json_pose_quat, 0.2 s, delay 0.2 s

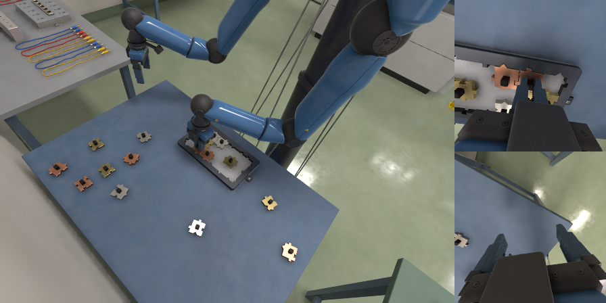R 512 -370 127, -1 0 -100, -44 -90 0, 94. L 390 11 35, 0 -1 -100, 42 -91 1, 13. Base. Camera 594 519 791, -32 -48 -81, -91 40 12
{"right": {"position": [0.512, -0.370, 0.127], "rotation": [0.001, -0.974, 0.225, 0.003], "gripper": 0.094}, "left": {"position": [0.390, 0.011, 0.035], "rotation": [0.004, 0.976, 0.217, 0.001], "gripper": 0.013}, "base": [0.000, 0.000, 0.000]}

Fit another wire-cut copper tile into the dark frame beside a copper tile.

{"left": {"position": [0.391, 0.011, 0.035], "gripper": 0.028}}
